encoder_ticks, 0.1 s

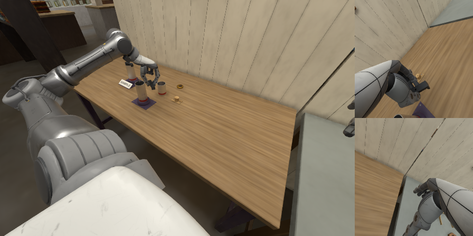R joints 105 51 -67 105 -101 94 -100, 558 -39 333, 0 0 -100, 100 -8 0, 104, tips 9 -10 133, 25 112 135, 7 113 135, -11 113 131. L joints -32 78 48 115 92 -73 -4, 414 624 190, -3 1 -100, -98 22 3, 13, tips 16 -35 134, 26 -64 135, 7 -65 134, -11 -47 60. Torso joints 644. Base. Camera 108 64 545, 47 54 -70, 75 -66 0
3246,2623,1290,3238,894,3119,912,104,9,-10,133,25,112,135,7,113,135,-11,113,131,1686,2940,2594,3358,3100,1213,2007,13,16,-35,134,26,-64,135,7,-65,134,-11,-47,60,644,0,0,2048

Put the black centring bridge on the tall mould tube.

3247,2623,1290,3236,895,3120,910,104,9,-10,133,25,112,135,7,113,135,-11,113,131,1667,2950,2614,3324,3055,1213,2072,0,15,-50,129,24,-56,133,6,-59,132,-11,-47,60,642,0,0,2048
